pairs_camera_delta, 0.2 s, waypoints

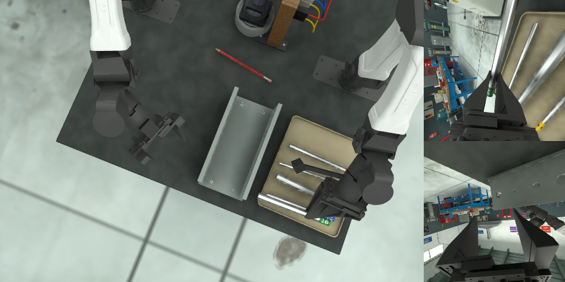R -93 24 873, 64 65 41, 67 -73 13, 75. L 228 169 899, -35 78 52, 21 -47 85, 15. Camera 982, 0 -13 -99

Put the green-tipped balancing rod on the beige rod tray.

R: position x=+0 y=-1 z=+1 rotation rx=+0.4 ry=+0.0 rz=-0.1 | L: position x=+15 y=-6 z=-15 rotation rx=+3.2 ry=+2.1 rz=+0.5 grip=-10
